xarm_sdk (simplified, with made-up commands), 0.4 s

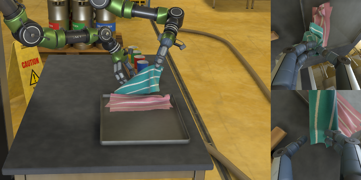R 535 181 57, 47 -34 -82, -33 -92 19, 41, tips 0 -30 146, 12 28 147, -12 29 147. L 675 149 156, -25 -39 -89, 26 -91 33, 0, tips 0 8 142, 12 -7 144, -12 -5 145. Base. Camera 1030 -1400 729, -26 88 -40, 96 29 2
right.set_servo_cartesian([535.1, 180.6, 56.6, 166.9, -33.0, -12.6])
right.set_gripper_position(277)
right.move_thumb(0.0, -29.6, 145.5)
right.move_index(11.5, 28.4, 146.5)
right.move_middle(-11.5, 28.8, 146.8)
left.set_servo_cartesian([675.3, 149.1, 156.4, 159.9, 18.8, 8.9])
left.set_gripper_position(0)
left.move_thumb(0.0, 7.9, 141.7)
left.move_index(11.5, -6.7, 143.8)
left.move_middle(-11.5, -5.5, 145.0)
base.move(0.0, 0.0, 0.0)

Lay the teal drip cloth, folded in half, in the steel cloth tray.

right.set_servo_cartesian([538.6, 179.2, 51.1, 166.9, -33.1, -12.6])
right.move_thumb(0.0, -30.1, 146.0)
right.move_index(11.5, 28.8, 146.6)
right.move_middle(-11.5, 28.5, 146.9)
left.set_servo_cartesian([675.2, 149.1, 156.5, 159.9, 18.8, 8.9])
left.move_thumb(0.0, -4.6, 135.5)
left.move_index(11.5, 3.4, 139.1)
left.move_middle(-11.5, 8.4, 138.2)
base.move(-0.1, -0.1, 0.0)
